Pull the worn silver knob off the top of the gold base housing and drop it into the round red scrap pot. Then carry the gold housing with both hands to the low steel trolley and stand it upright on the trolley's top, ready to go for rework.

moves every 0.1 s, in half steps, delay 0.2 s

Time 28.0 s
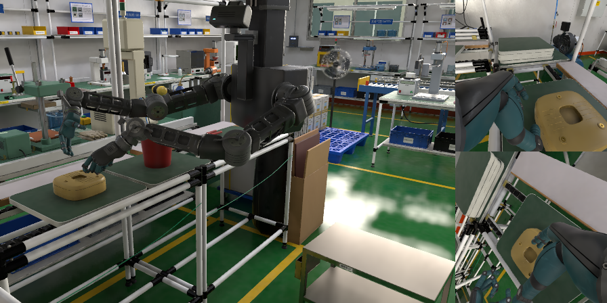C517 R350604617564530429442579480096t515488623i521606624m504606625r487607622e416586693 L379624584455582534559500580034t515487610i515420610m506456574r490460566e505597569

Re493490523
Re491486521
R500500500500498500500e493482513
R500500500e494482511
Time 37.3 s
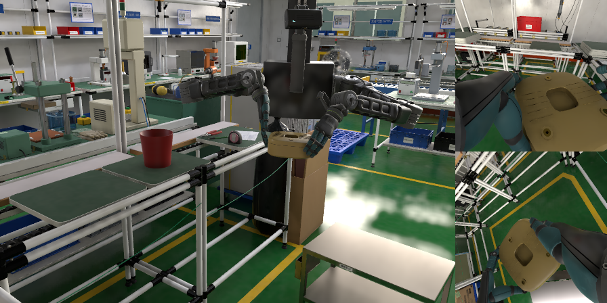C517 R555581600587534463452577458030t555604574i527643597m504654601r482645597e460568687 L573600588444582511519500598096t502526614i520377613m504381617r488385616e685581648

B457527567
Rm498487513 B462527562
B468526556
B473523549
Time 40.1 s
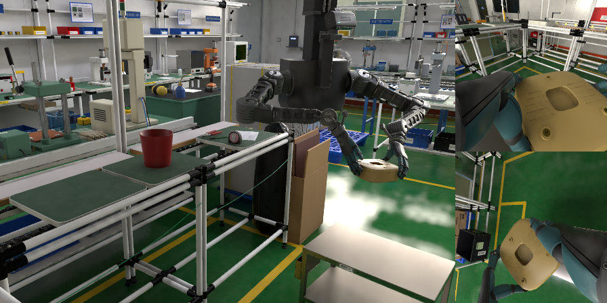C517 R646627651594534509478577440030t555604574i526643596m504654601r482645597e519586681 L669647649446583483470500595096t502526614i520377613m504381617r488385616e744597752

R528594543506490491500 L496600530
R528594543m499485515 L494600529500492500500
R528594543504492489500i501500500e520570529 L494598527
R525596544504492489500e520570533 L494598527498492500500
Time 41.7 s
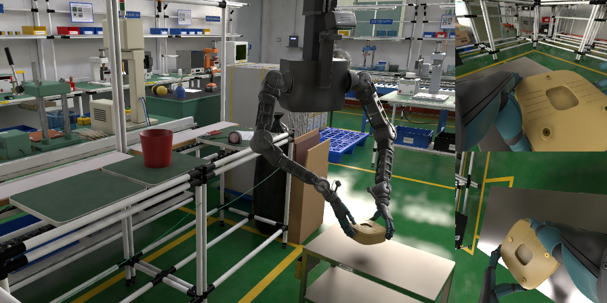C517 R652713674592534519485577438030t555604574i526644597m505653602r483645598e539629704 L676733675448583478461500592096t502525614i520377613m504381617r488385616e715635774

R521518517 L484520490
R521502517m499484515r500490509 L484504488
hold
R523492515
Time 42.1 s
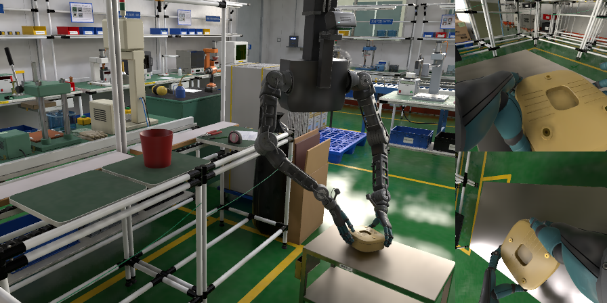C517 R652721674592534519485577438030t555604574i526644597m504653602r482644598e545632707 L676741675448583478460499592096t502525614i521377613m504381617r488385616e706640772

R523492515m498485514 L484494488498496500500
R523496515 L484498488
R523500517 L484504488
R523502517r499491509 L484506488
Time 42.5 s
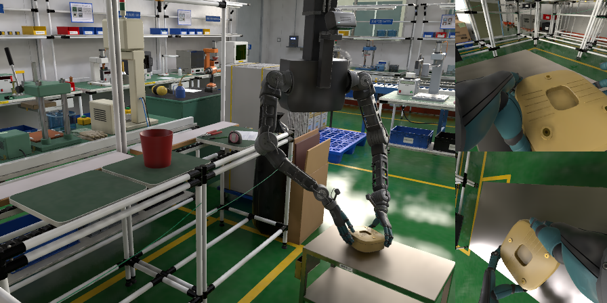C517 R652721674592534519484577438030t555604574i526644597m504653603r483643599e545632707 L676741675448583478460500592096t502525614i520377613m504381617r488385616e705640772

R500498500500500500500m498485513 L500498500500500500500
Rr499491509
Rm499487510r500495505
Rm500492506r500499502 Lt504499500
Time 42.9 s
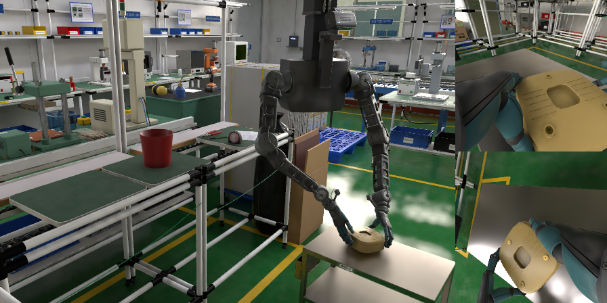C517 R651722673592536517482575437027t555604574i526644597m503646609r482638604e545633708 L677742676448583480462499592096t509526615i521377614m504381617r488385616e706639771

Rm500493506r500500501
Rm500491507r500502498
R505498505m500493506r500503497 L497498495t503500501i501503502
R492498498503496495500m500494506r500503496 L510498502498494500500t501500500i500501500
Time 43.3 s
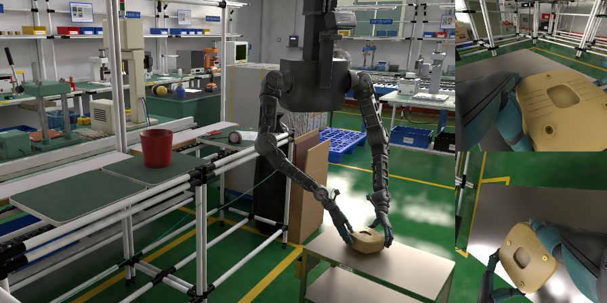C517 R651722673592536518483576437027t555604574i526644597m504647608r482639604e545633708 L676742676448583479461499592096t507526614i521377613m504381617r488385616e705640771

R475496491504492493500m500494505r501503497 L525494509498492500500t501502499i500499499m500499499r500499499
R459486481504492493500r501503496 L536480514500492500500t501504497i499496497m500496497r500496497
R456468474503494495500m500505496 L543460511500494500500t501508494i500492493m500491493r500487490
R472440478503496497500m500509492 L532436503t504507495i500494495m500491494
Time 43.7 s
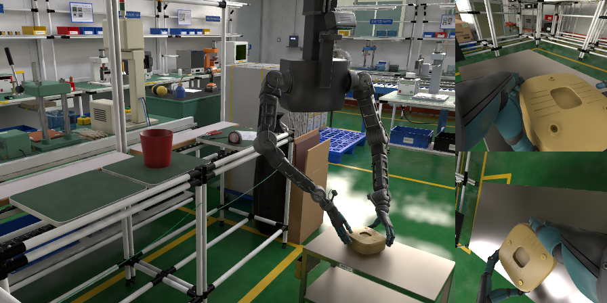C517 R647721672592532521487577438024t555604574i526644597m504642613r482643600e543630704 L679742677449583477458500591096t508527614i521377613m504381616r488384616e705640774

R489418483m500510491 L519418496500498500500t505505496i500497497r500491493
R495410485m500507493e455454470 L511412494t505502498m500497498r500496497
R497410485e461452471 L511414496
R497416485 L511418494t502500499
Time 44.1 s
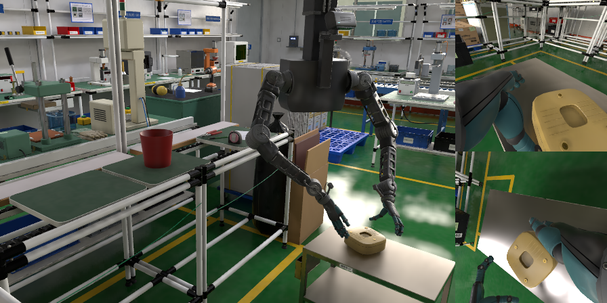C517 R642707668592530523490579439029t555604574i526644597m504651605r483645598e534621696 L686727678450583475456500590096t512535608i521371608m504372610r488371606e719633779

R499424487 L510426494
R498434491 L507436495t501500500
R498448491 L507450497
R499472496 L504472499
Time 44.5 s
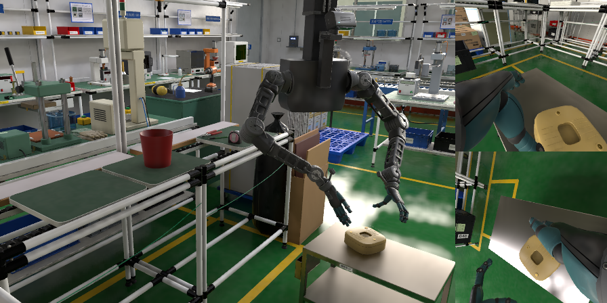C517 R642691665592530523490579439030t555604574i526644597m504654602r483645598e526612692 L688711677450583475455500590096t514535607i521371608m504371609r488370606e733623780

R500492500
hold
hold
hold
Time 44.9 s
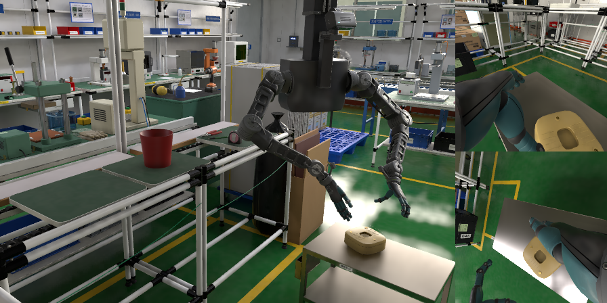C517 R642684664592530524490579439030t555604574i526644597m504654602r483645598e523609690 L689704676450583475456500590096t515535607i521371608m504371609r488370606e737618781

hold
R500500500
hold
hold
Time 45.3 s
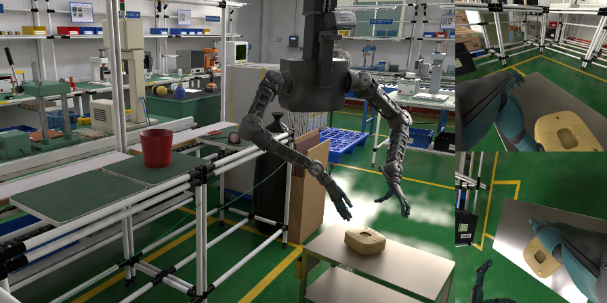C517 R642684664592530524490579439030t555604574i526644597m504654602r483645598e523608690 L689705676449583475456500590096t515535607i521371608m504371609r488370606e737618781

hold
hold
hold
hold
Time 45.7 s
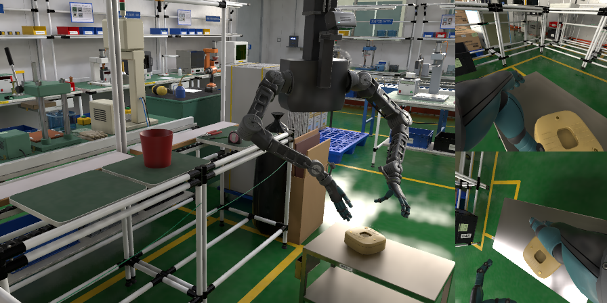C517 R642684664592530524490579439030t555604574i526644597m504654602r483645598e523608690 L689705676449583475456500590096t515535607i521371608m504371609r488370606e737618781

done
